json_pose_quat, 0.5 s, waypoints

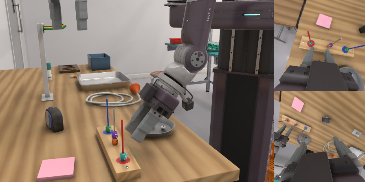R 452 -340 317, 0 0 -100, 0 -100 0, 94. L 488 -90 72, 51 -37 -77, -59 -81 0, 40. Camera 960 262 344, -78 -57 -28, -59 81 -1
{"right": {"position": [0.452, -0.340, 0.317], "rotation": [0.001, -1.000, 0.000, 0.001], "gripper": 0.094}, "left": {"position": [0.488, -0.090, 0.072], "rotation": [0.105, 0.896, -0.289, 0.321], "gripper": 0.040}}

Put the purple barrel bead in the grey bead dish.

{"right": {"position": [0.453, -0.341, 0.317]}, "left": {"position": [0.495, -0.146, 0.065]}}
